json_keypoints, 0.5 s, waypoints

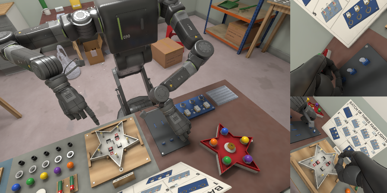R 400 -331 951, 0 0 -100, 94 34 0, 0, tips 33 78 94, 29 110 121, 5 40 64, -10 38 59, -22 37 54. L 567 19 799, 12 28 -95, -99 -7 -15, 0, tips 18 -40 105, 20 -51 107, 7 -44 71, -10 -40 63, -21 -39 57. Base. Camera 817 -205 1420, -65 20 -74, 37 93 -8
{"right": {"points": [399.6, -331.1, 1071.2, 390.5, -334.2, 951.2, 409.3, -327.3, 951.2], "thumb": [33.1, 78.0, 94.0], "index": [28.6, 109.9, 121.0], "middle": [5.2, 40.0, 64.1], "ring": [-10.1, 37.9, 58.7], "little": [-22.1, 37.1, 54.2]}, "left": {"points": [551.7, -15.3, 912.8, 556.7, 18.1, 797.2, 576.4, 19.6, 800.2], "thumb": [17.7, -39.8, 105.4], "index": [19.8, -51.2, 107.3], "middle": [6.6, -43.8, 70.8], "ring": [-9.6, -40.4, 63.0], "little": [-21.2, -39.1, 56.8]}, "base": [0.0, 0.0, 0.000]}

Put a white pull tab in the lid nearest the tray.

{"right": {"points": [399.0, -331.5, 1071.2, 390.5, -334.1, 951.1, 409.2, -327.1, 951.3], "thumb": [33.3, 77.7, 94.2], "index": [28.5, 109.9, 121.0], "middle": [5.2, 39.4, 64.5], "ring": [-10.1, 38.1, 58.7], "little": [-21.8, 37.1, 54.1]}, "left": {"points": [549.5, -10.0, 924.8, 554.5, 23.3, 809.2, 574.2, 24.8, 812.2], "thumb": [17.8, -43.6, 103.9], "index": [20.3, -47.8, 105.3], "middle": [6.6, -43.9, 65.3], "ring": [-9.5, -40.9, 57.7], "little": [-20.7, -39.9, 53.0]}, "base": [0.7, -0.3, 0.000]}
